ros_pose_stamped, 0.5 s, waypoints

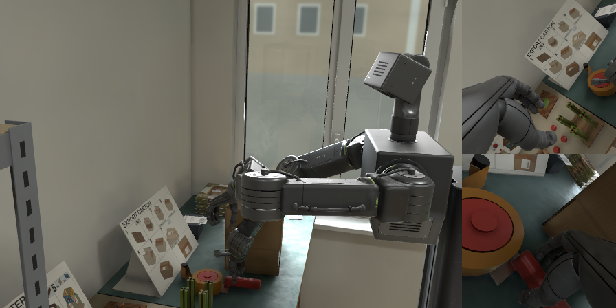R 522 -281 848, -3 10 -99, 26 -96 -10, 47, tips 13 8 105, 18 69 106, 3 67 105, -10 68 102, -23 64 93. L 514 -40 1170, 0 0 -100, -93 37 0, 36, tips 13 -15 105, 18 -64 106, 3 -63 105, -11 -64 102, -23 -66 92. Base. Camera 292 1157 1714, 16 -95 -26, -98 -18 2
right_pose: {position: {x: 0.5219, y: -0.2807, z: 0.8481}, orientation: {x: -0.990, y: -0.131, z: 0.009, w: 0.049}}
right_gripper: {position: 0.0472}
right_thumb: {thumb_x: 0.0130, thumb_y: 0.0083, thumb_z: 0.1049}
right_index: {index_x: 0.0176, index_y: 0.0690, index_z: 0.1056}
right_middle: {middle_x: 0.0034, middle_y: 0.0673, middle_z: 0.1052}
right_ring: {ring_x: -0.0101, ring_y: 0.0676, ring_z: 0.1019}
right_little: {little_x: -0.0227, little_y: 0.0644, little_z: 0.0930}
left_pose: {position: {x: 0.5144, y: -0.0396, z: 1.1702}, orientation: {x: -0.560, y: 0.829, z: 0.000, w: 0.001}}
left_gripper: {position: 0.0357}
left_thumb: {thumb_x: 0.0128, thumb_y: -0.0152, thumb_z: 0.1049}
left_index: {index_x: 0.0176, index_y: -0.0636, index_z: 0.1056}
left_middle: {middle_x: 0.0035, middle_y: -0.0633, middle_z: 0.1049}
left_ring: {ring_x: -0.0109, ring_y: -0.0639, ring_z: 0.1024}
left_little: {little_x: -0.0234, little_y: -0.0656, little_z: 0.0919}
base: {forward: 0.0000, left: 0.0000, turn_left: 0.000}

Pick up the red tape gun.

right_pose: {position: {x: 0.5210, y: -0.2833, z: 0.8145}, orientation: {x: -0.991, y: -0.126, z: 0.005, w: 0.049}}
right_gripper: {position: 0.0159}
right_thumb: {thumb_x: 0.0130, thumb_y: 0.0283, thumb_z: 0.1049}
right_index: {index_x: 0.0176, index_y: 0.0616, index_z: 0.1059}
right_middle: {middle_x: 0.0034, middle_y: 0.0516, middle_z: 0.1054}
right_ring: {ring_x: -0.0102, ring_y: 0.0519, ring_z: 0.1020}
right_little: {little_x: -0.0230, little_y: 0.0549, little_z: 0.0919}
left_pose: {position: {x: 0.5145, y: -0.0394, z: 1.1701}, orientation: {x: -0.560, y: 0.829, z: 0.000, w: 0.001}}
left_thumb: {thumb_x: 0.0127, thumb_y: -0.0150, thumb_z: 0.1051}
left_index: {index_x: 0.0176, index_y: -0.0638, index_z: 0.1048}
left_middle: {middle_x: 0.0034, middle_y: -0.0635, middle_z: 0.1050}
left_little: {little_x: -0.0239, little_y: -0.0658, little_z: 0.0922}
